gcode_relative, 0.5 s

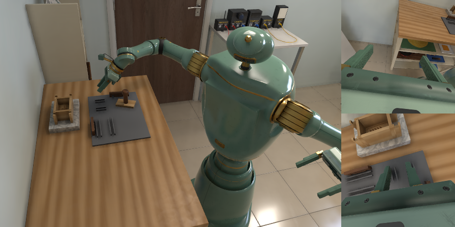R 460 -544 981, 55 -31 -77, -48 -88 0, 34. L 254 410 1063, 76 -44 -48, -51 -86 -2, 110. Base. Camera 978 508 1728, -55 -57 -62, -75 66 6

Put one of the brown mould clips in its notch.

T1 G91 G1 X-110.3 Y-6.6 Z-12.9 A0.3 B0.9 C-1.7 S38.4
